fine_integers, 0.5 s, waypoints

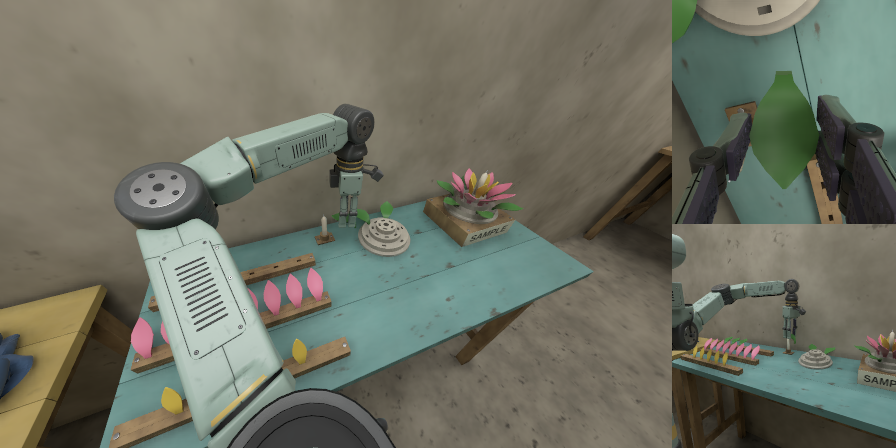R 712 -166 954, -1 4 -100, -99 13 1, 44. Base. Camera 238 -20 1349, 73 -18 -65, -24 -97 0
71224,-16612,95363,-20555,23518,503,4432,0,0,0

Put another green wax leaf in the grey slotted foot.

71579,-21238,90994,-22998,21084,383,4318,14,-5,2
